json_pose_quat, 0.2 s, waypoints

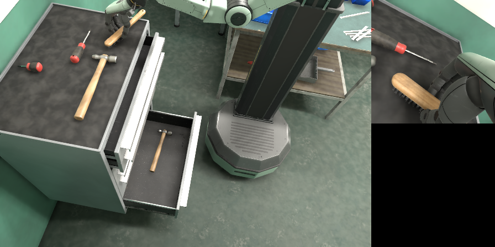R 154 -781 996, 9 -2 -100, -26 -97 0, 24, tips 20 32 149, 26 76 150, 5 74 150, -17 72 146. Camera 1044 -406 1816, -53 -2 -85, -17 98 8
{"arm": {"position": [0.154, -0.781, 0.996], "rotation": [0.005, 0.991, -0.129, 0.045], "gripper": 0.024, "thumb": [0.020, 0.032, 0.149], "index": [0.026, 0.076, 0.150], "middle": [0.005, 0.074, 0.150], "ring": [-0.017, 0.072, 0.146]}}

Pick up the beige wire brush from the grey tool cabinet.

{"arm": {"position": [0.154, -0.780, 1.023], "rotation": [0.006, 0.991, -0.129, 0.045], "gripper": 0.009, "thumb": [0.022, 0.057, 0.141], "index": [0.027, 0.062, 0.145], "middle": [0.006, 0.068, 0.147], "ring": [-0.016, 0.068, 0.144]}}
